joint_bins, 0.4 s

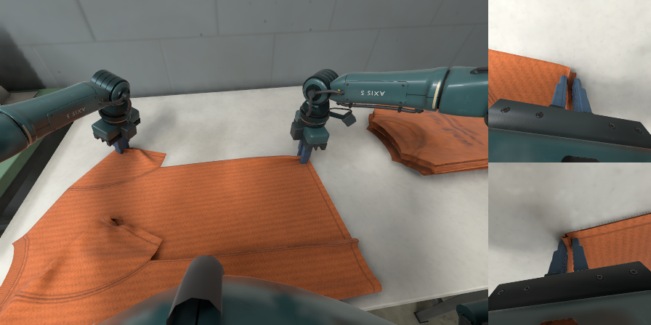R joints 93 39 -111 80 -84 72 -51, 533 -241 814, 0 1 -100, -100 0 0, 12. L joints 82 22 -93 49 -110 80 -92, 648 264 816, 17 27 -95, 85 -53 0, 12. Torso joints 330. Base. Head -9 46. Camera 108 -12 1259, 69 -10 -72, -15 -99 0

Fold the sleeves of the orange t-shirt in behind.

129 130 127 132 126 128 131 15 128 132 128 135 127 129 131 15 128 128 128 128 128 128
